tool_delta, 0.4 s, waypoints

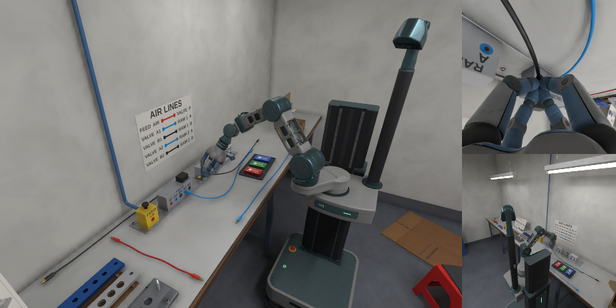R -142 707 1125, -54 82 -19, -32 -41 -85, 1, tips 0 -12 160, 14 0 159, 0 7 158, -8 0 158. Base. Camera 822, 0 47 88, 100 1 0

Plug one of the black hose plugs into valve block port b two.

R499526508523479544499t500540468i447500449m500451450r549500451 B500500500
